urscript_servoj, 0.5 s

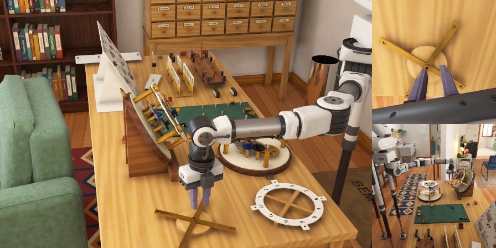R joints -58 91 92 57 87 90 72, 822 324 70, 0 -1 -100, -95 -32 1, 25. Torso joints 608. Base. Camera 1021 1296 848, -14 -87 -48, -99 15 2
servoj([-1.0043, 1.5937, 1.5985, 0.9866, 1.5268, 1.5630, 1.2606])
rq_move(197)
set_torso([0.608])
set_base([0.000, 0.000, 0.0000])

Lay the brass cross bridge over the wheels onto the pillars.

servoj([-0.9465, 1.5743, 1.6083, 0.8622, 1.5387, 1.5409, 1.3396])
set_base([0.000, 0.000, -0.0002])
